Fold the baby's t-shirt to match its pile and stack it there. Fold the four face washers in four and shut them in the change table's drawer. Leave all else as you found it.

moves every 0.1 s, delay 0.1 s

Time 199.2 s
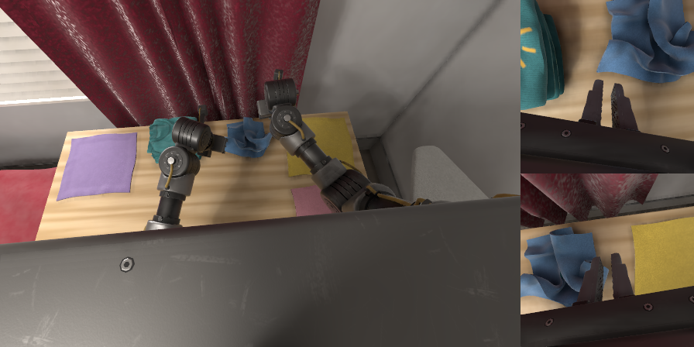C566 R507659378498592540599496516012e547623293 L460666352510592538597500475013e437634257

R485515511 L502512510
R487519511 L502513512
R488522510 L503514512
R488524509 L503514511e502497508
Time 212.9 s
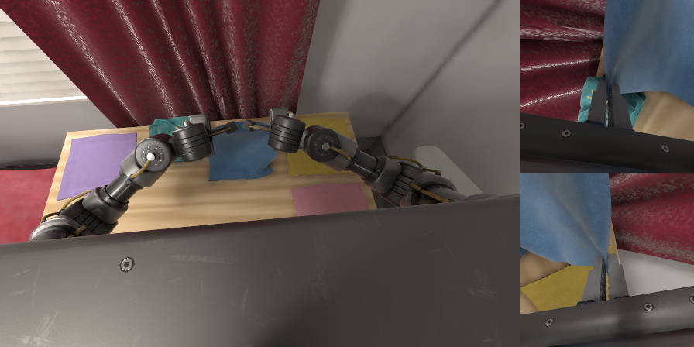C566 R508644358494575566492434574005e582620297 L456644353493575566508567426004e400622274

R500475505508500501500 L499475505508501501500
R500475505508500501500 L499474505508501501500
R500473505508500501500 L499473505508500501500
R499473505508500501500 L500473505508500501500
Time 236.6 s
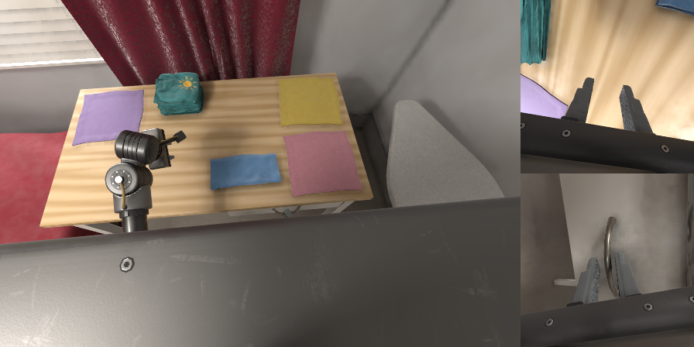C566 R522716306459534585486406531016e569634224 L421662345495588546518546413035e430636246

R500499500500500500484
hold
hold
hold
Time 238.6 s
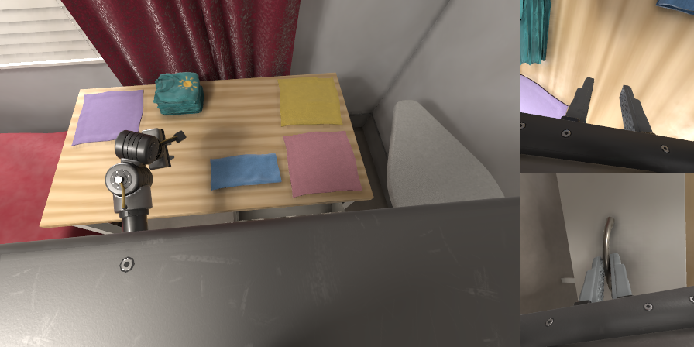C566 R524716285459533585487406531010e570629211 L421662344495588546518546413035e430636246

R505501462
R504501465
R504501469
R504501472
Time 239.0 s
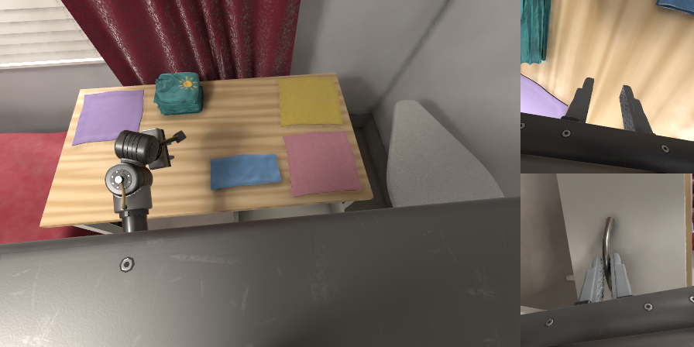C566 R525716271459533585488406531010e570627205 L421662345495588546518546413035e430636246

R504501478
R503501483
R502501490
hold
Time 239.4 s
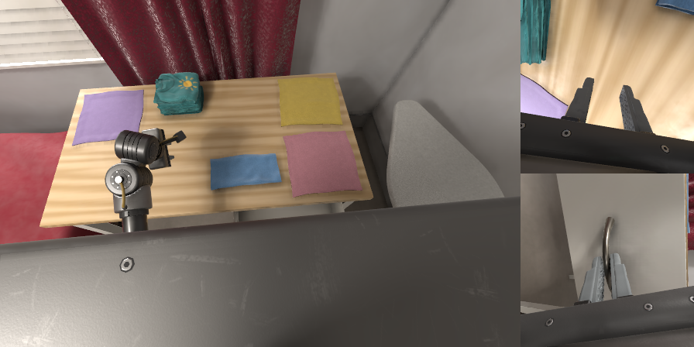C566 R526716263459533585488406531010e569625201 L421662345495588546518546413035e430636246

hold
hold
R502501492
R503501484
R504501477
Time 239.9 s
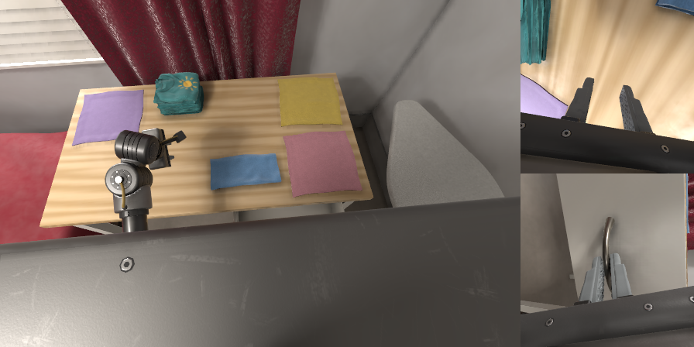C566 R526716261459533585488406531010e569625201 L421662345495588546518546413035e430636246

R504501474
R504501473
R504501473
R504501476
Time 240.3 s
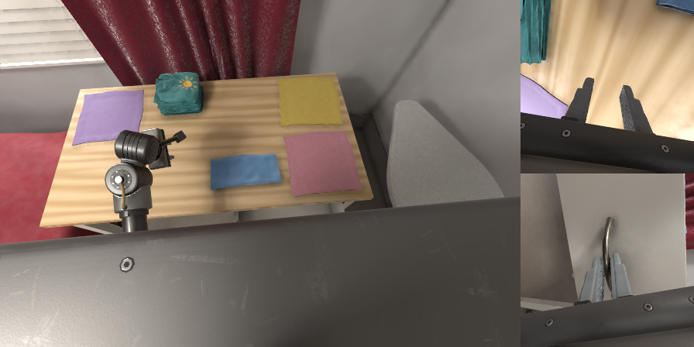C566 R527716252459533585488406531010e568623198 L421662345495588546518546413035e430636246

R504501478
R504501481
R503501484
R503501490
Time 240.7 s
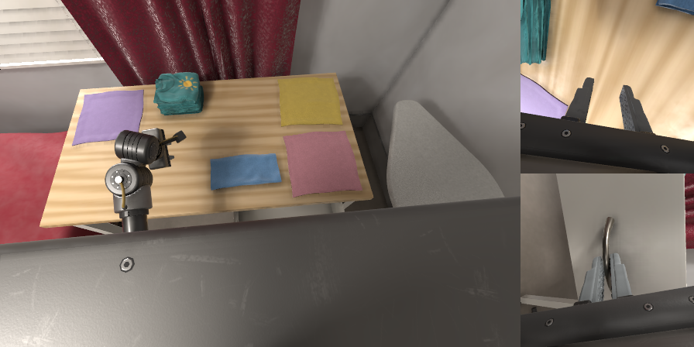C566 R528716244459533585488406531010e566622196 L421662345495588546518546413035e430636246

hold
hold
hold
R502501499500500497512
hold
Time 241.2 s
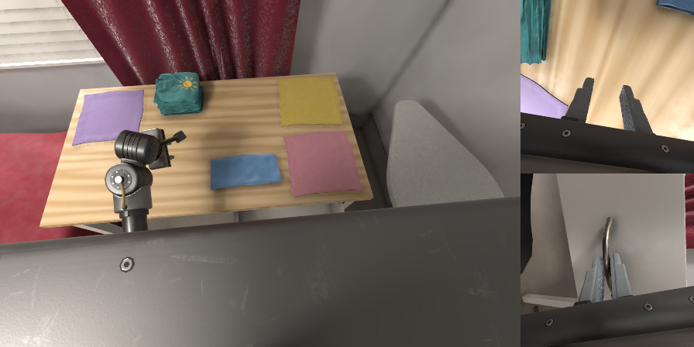C566 R528716242459533585488406531010e566622196 L421662345495588546518546413035e430636246

hold
hold
R500500500500500499512
hold
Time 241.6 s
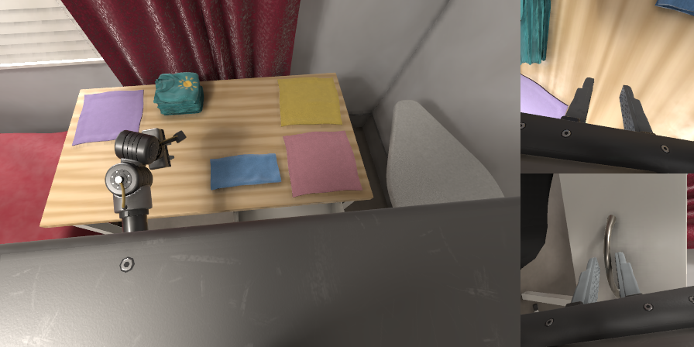C566 R529716242460534585486406531029e566622196 L421662345495588546518547413035e430636246

hold
hold
R502499495
R506497486
R509495480
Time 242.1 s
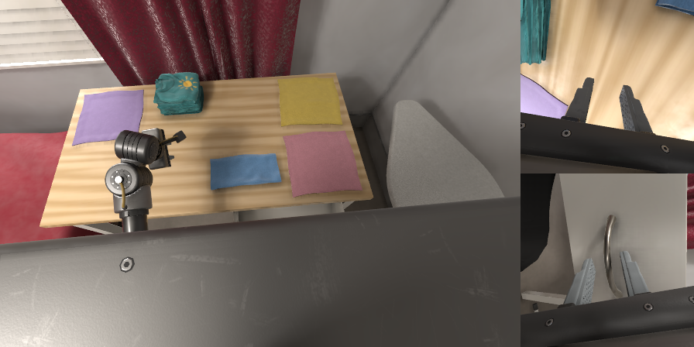C566 R529716241460534585486406531034e566622196 L421662345495588546518546413035e430636246

R509492482
R507487488499499497500
R506480494497498493500
R505472497495498491500e530465464
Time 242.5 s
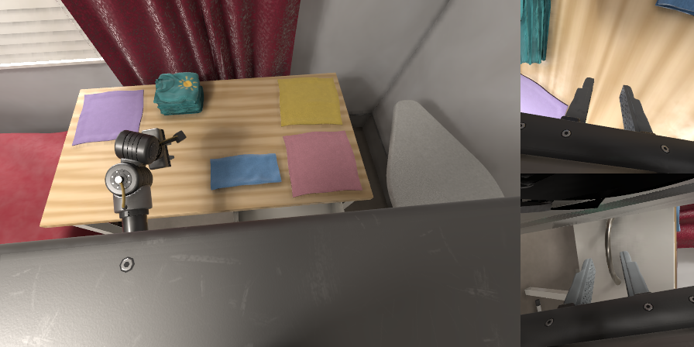C566 R532713235460535585484406531034e569618191 L421662345495588546518546413035e430636246

R504464499494499490500e531460464
R503459499494498489503e529460468
R502459499495498489500
R501463502494498490500
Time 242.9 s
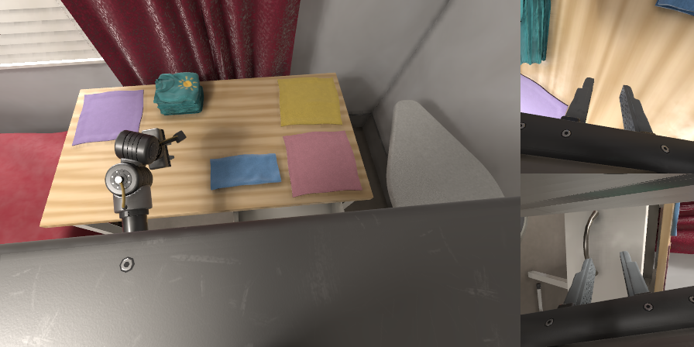C566 R534700234464547580470413538037e581603177 L421662345495588546518547413035e430636246

R499467506493497492500
R499471513492496492500
R497473519492496492500
R495475525491496493503
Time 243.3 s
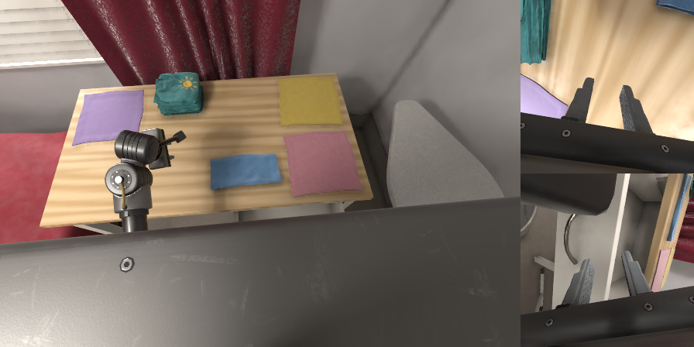C566 R534686236467560573457421545037e590592171 L421662345495588546518547413035e430636246

R494477530491496493500e510502506
R489486533491493494504e510516515
R479499535491489496500e505531524
R473508536491486498500
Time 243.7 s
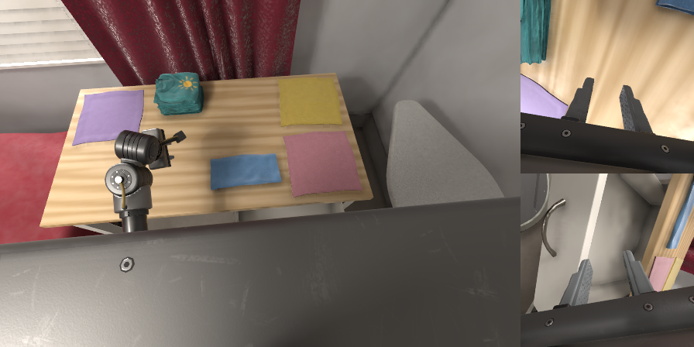C566 R531678247469572563447432551041e594592173 L421662345495588546518547413035e430636246

R472508536491484498500
R476505533492484496500
R480501531492483494500
R484497529493483492503
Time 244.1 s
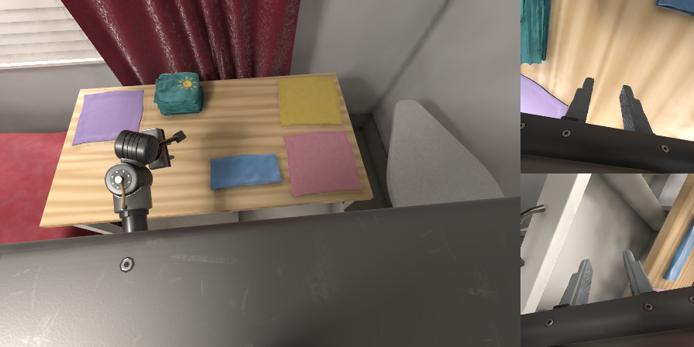C566 R520680261461580546434441546041e593608186 L421662345495588546518546413035e430636246

R489494528493482490500
R494493524494484490500
R500493519496488491500
R502493514497491493500
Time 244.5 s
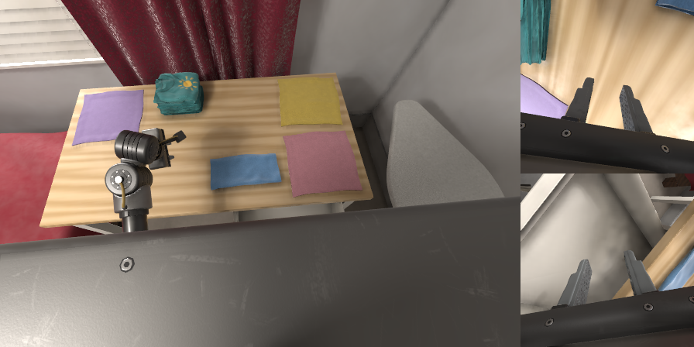C566 R515678272463588530418454533044e590620202 L421662345495588546518546413035e430636246

R501493512497492493500
R501495510498494494500
hold
R500500501
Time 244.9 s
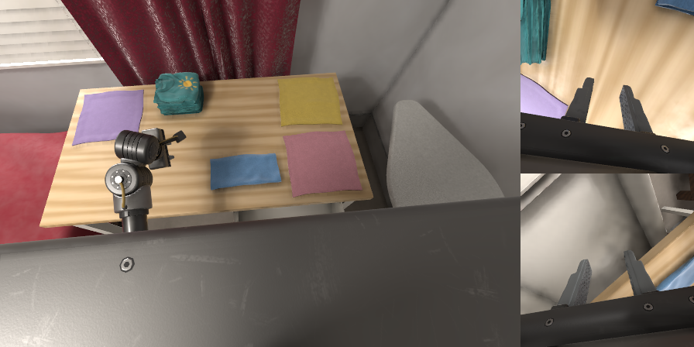C566 R516676278469592523410463525044e589625212 L421662345495588546518547413035e430636246

hold
hold
R492500514501496498500
R484500529502492495500
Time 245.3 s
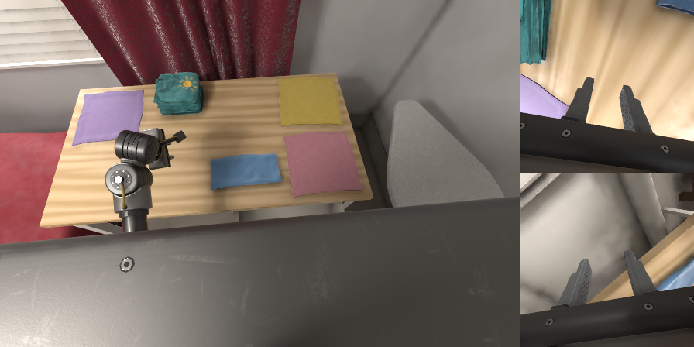C566 R516676278469592522410464525044e589626212 L421662345495588546518547413035e430636246

R479499538502490493500e469520539
R480500537502490492500e468517538
R481499536502491493500e470514539
R481498535502492493500e475511541
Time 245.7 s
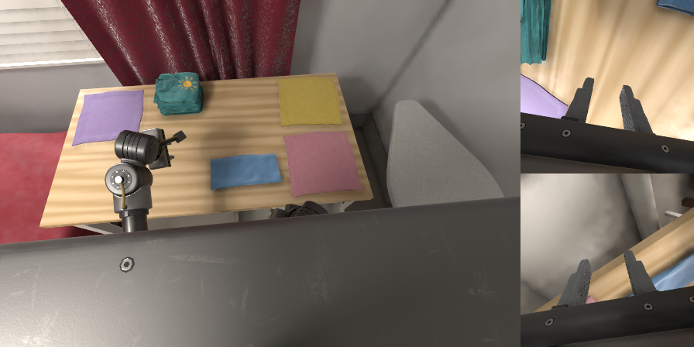C566 R509676291474594522405471512044e580633226 L421662344495588546518546413035e430636246

R479497535503493494500
R478497538504494495500
R478498539504495496500
R477497538504496497500
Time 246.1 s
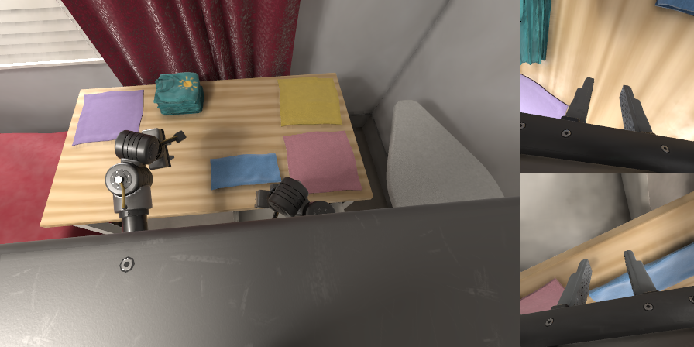C566 R501675306481595523402480502044e571636245 L421662345495588546518547413035e430636246

R478498535504496497500
R479499533504496496500
R481501532503496495500
R482503531501497495500
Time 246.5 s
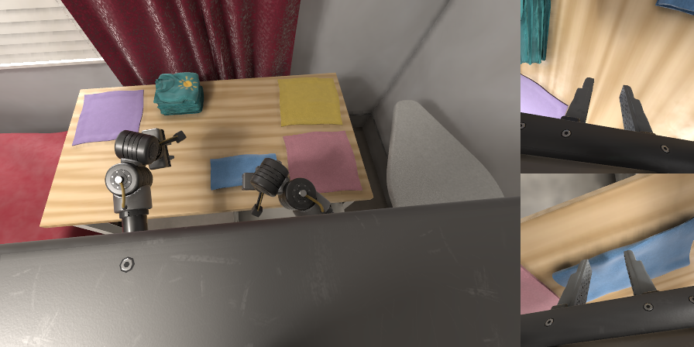C566 R492675320484595527401485495044e562636260 L421662345495588546518547413035e430636246

R484505528500497494500
R486506526500498494500
R489508523499499493500
R491510519498499493500
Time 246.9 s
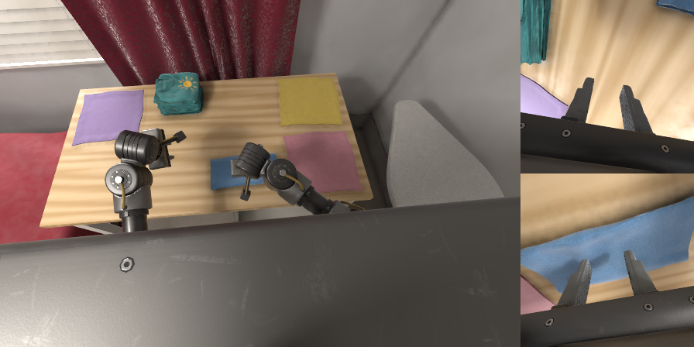C566 R485677332491596528401493491044e554633272 L421662344495588546518546413035e430636246

R495507511
hold
hold
hold
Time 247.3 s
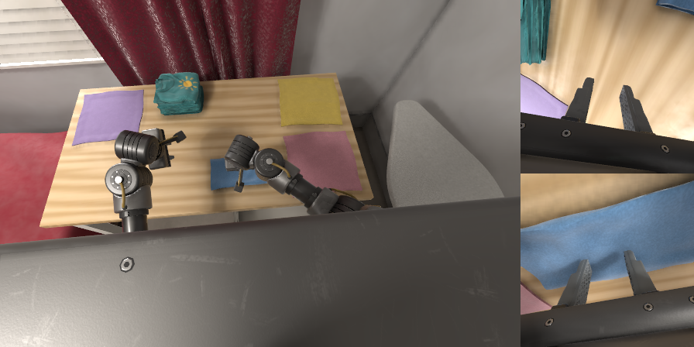C566 R483680337497597526401500490044e548630278 L421662344495588546518546413035e430636246

hold
R499505501
R498511503
R499514503
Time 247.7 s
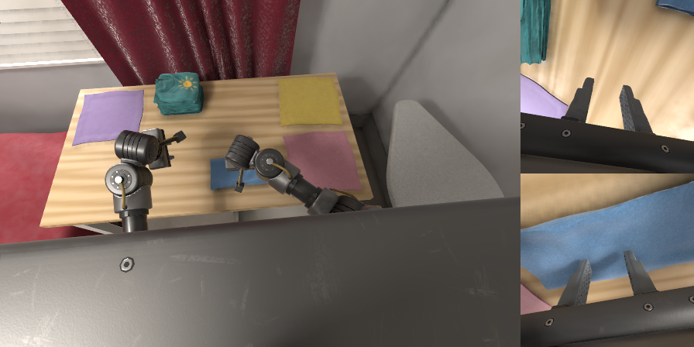C566 R483680337497597526401499490044e548630279 L421662345495588546518546413035e430636246

R499513503
R500508501
hold
hold
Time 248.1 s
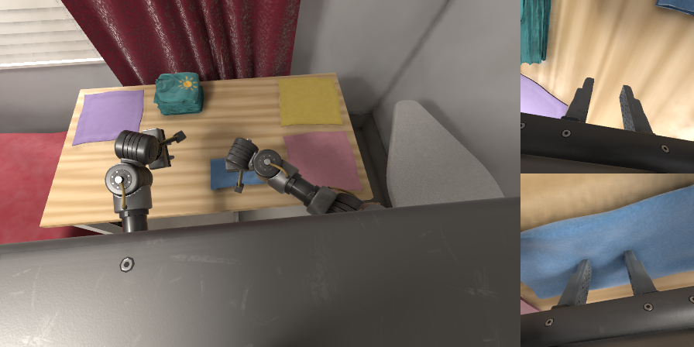C566 R482684339497597526401499490044e548630280 L421662345495588546518547413035e430636246

hold
R500502500500500499494
hold
hold
R501502500
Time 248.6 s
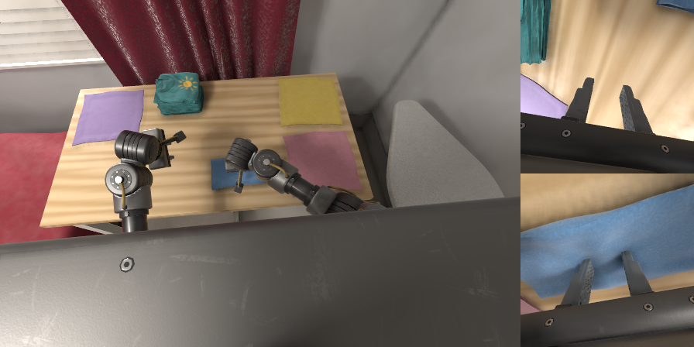C566 R482684339497596526401500490038e548629281 L421662345495588546518547413035e430636246

R501502500500500500493
hold
hold
hold
R501502500500500500493
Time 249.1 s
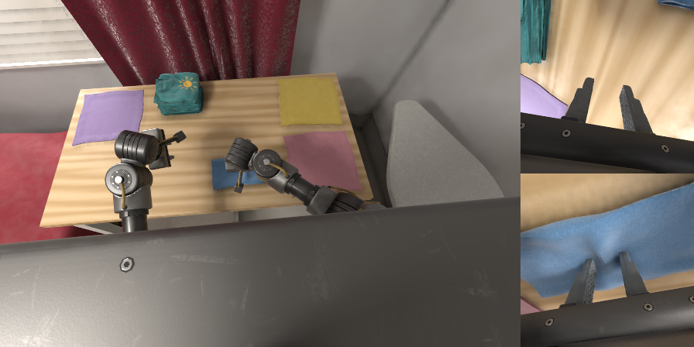C566 R482684339497596526401500490032e548629281 L421662345495588546518547413035e430636246

hold
hold
hold
R501502500499500500493
hold
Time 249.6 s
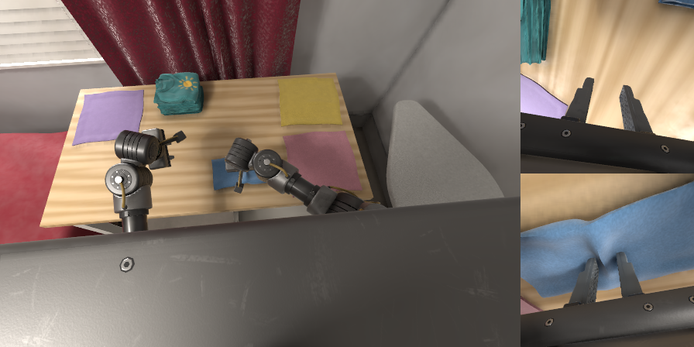C566 R482684339497596527401500490025e548629281 L421662345495588546518547413035e430636246

R500502499
hold
R500502500500500500493
hold
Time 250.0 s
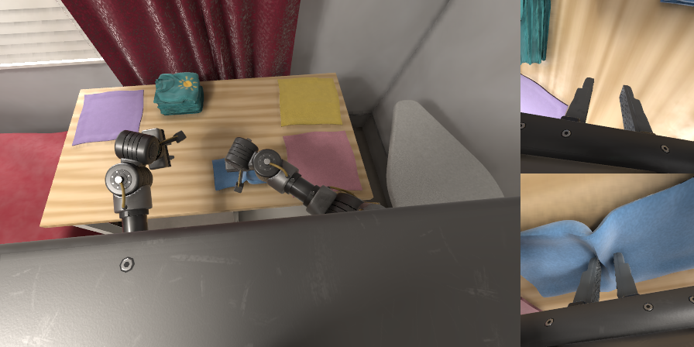C566 R482684339497597526401499490018e548630280 L421662345495588546518547413035e430636246

hold
R501502499
R501502500500500499495
hold
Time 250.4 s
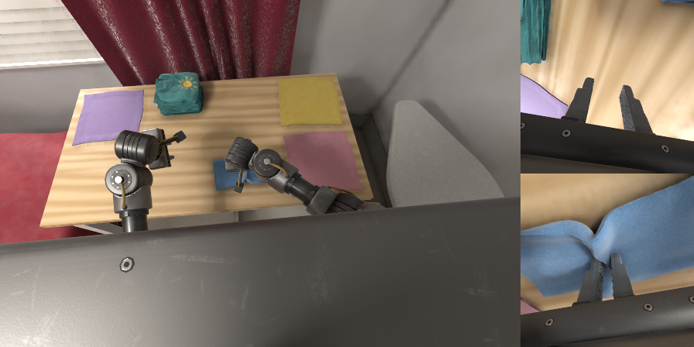C566 R482684339497596526401499490008e548630280 L421662345495588546518547413035e430636246

hold
hold
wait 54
R501497500
R501492500
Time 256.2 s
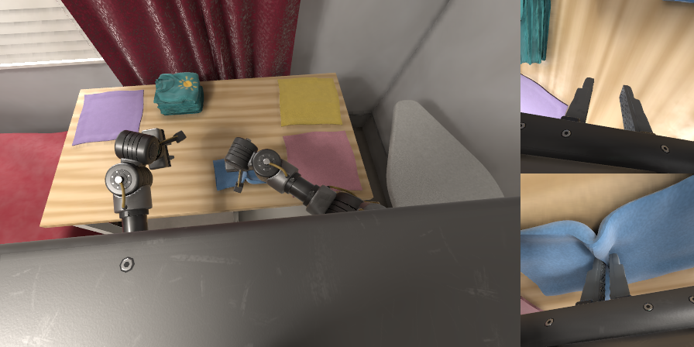C566 R482684339497597526401500490007e548629281 L421662345495588546518547413035e430636246

R500487500
R500483499
R500481499
R500483499
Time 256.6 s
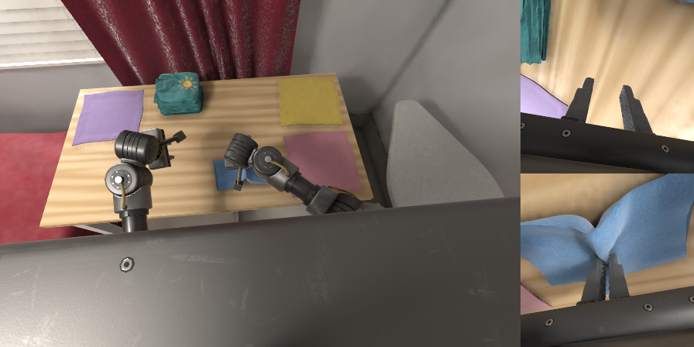C566 R482679338497597526401500490006e547630280 L421662345495588546518546413035e430636246

R500489500
hold
R500499500
hold
hold
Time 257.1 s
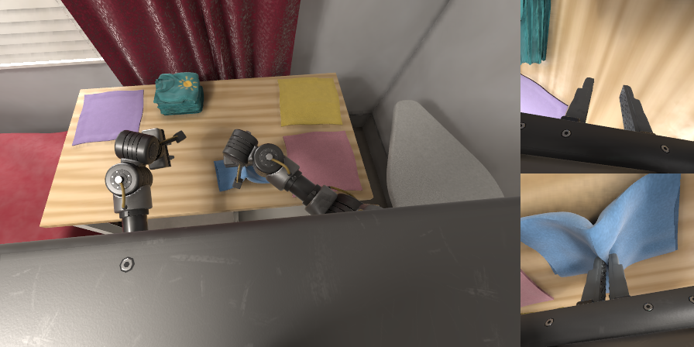C566 R482675338497597526401500490006e547630279 L421662345495588546518546413035e430636246

R500506500
R500511500
R501515500
R500514500500501501534
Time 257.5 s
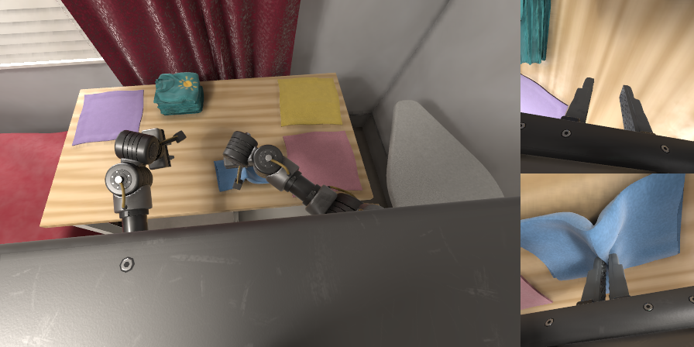C566 R482678338498597526401500490006e547630280 L421662345495588546518546413035e430636246

R500510500
R500505500500500500540
R500502500500499500540
R500501500500500500540
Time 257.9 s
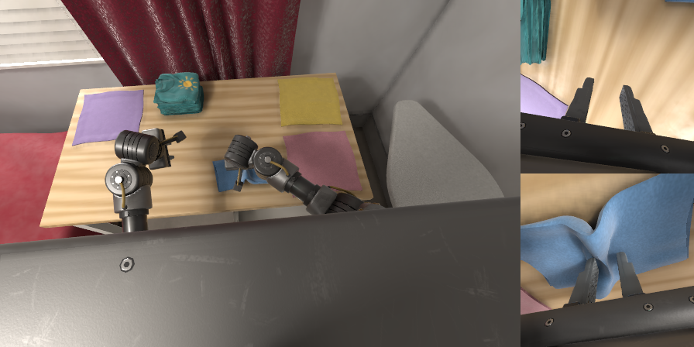C566 R482681338497597526400500490033e547630280 L421662345495588546518546413035e430636246

R500500500500500500540
R501500500500500500531
hold
hold
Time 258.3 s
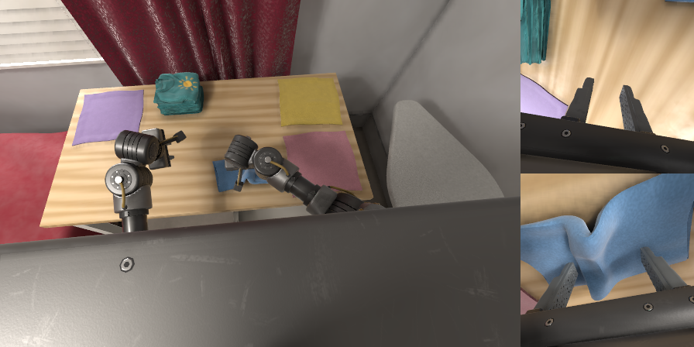C566 R482681338497597526400500490086e548630280 L421662345495588546518546413035e430636246

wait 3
R502503499500500500486
R504506499500500500480
R504508499
R502508500
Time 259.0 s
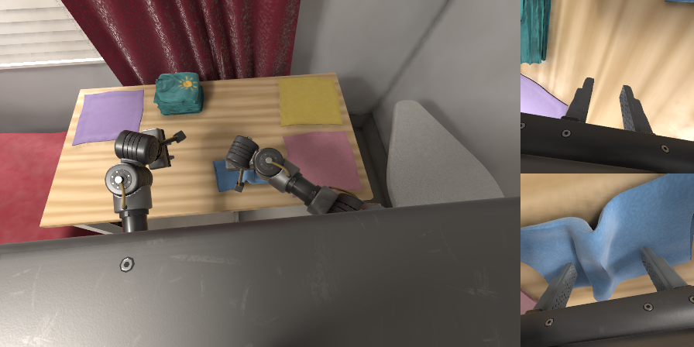C566 R483683338497597526400500490077e548630280 L421662345495588546518546413035e430636246

R500506500
hold
hold
R500502500500500500490
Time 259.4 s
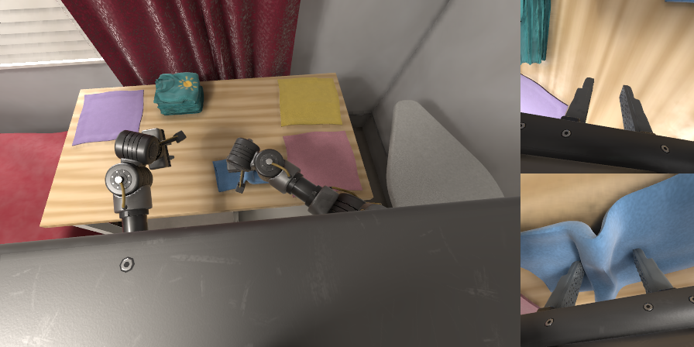C566 R484685338497597526400500490066e549630280 L421662345495588546518547413035e430636246

R500502500500500500490
R500502500500500500490
hold
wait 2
R500502500500500500494
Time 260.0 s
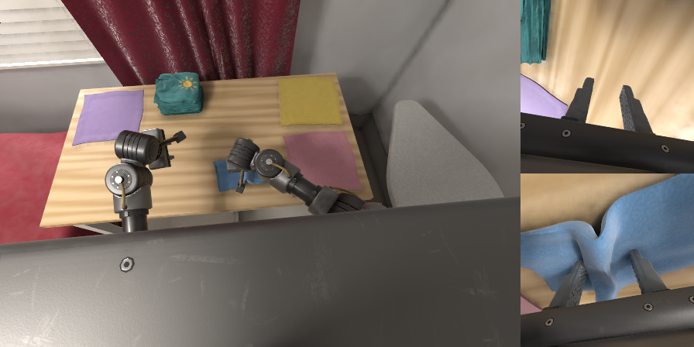C566 R484685338497596526400500490056e549630280 L421662345495588546518547413035e430636246

hold
hold
hold
R500502500500500500490
R500502500500500500490
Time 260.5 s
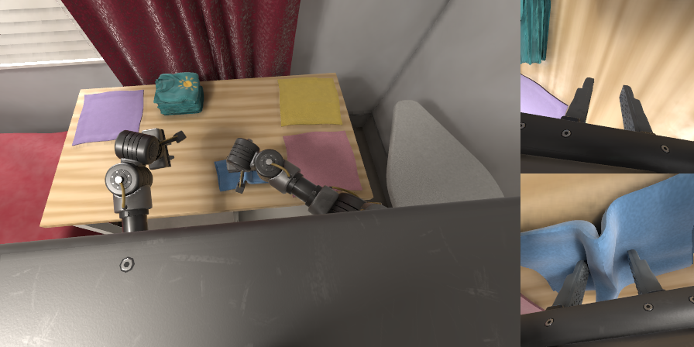C566 R484685338497596526400500490052e549630280 L421662345495588546518547413035e430636246

R500502500500500500497
hold
hold
hold
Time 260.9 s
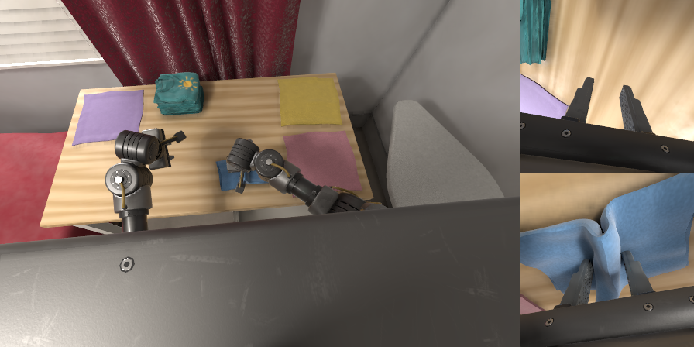C566 R483685338497596526400500490040e549630280 L421662345495588546518547413035e430636246

R500502500499500500490
R500502500499500500490
R500502500500500500496
hold
